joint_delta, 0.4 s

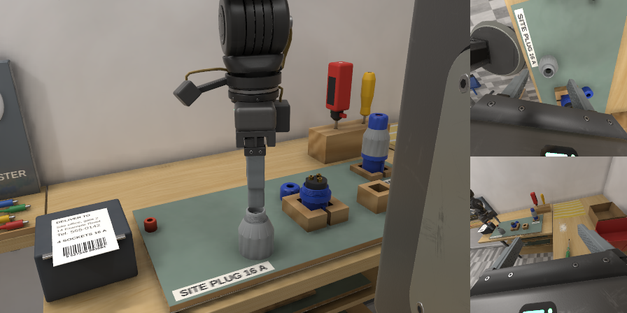R joints 99 129 -79 130 -37 31 -93, 320 -503 382, 82 47 -34, 49 -87 -1, 110. L joints 101 27 -113 108 -70 4 79, 495 200 125, 0 0 -100, 100 -2 0, 76. Torso joints 745. Camera 21 225 355, 93 0 -37, -1 -100 -3

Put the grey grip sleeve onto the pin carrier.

R500499501500500500501500 L493498498497503495499497
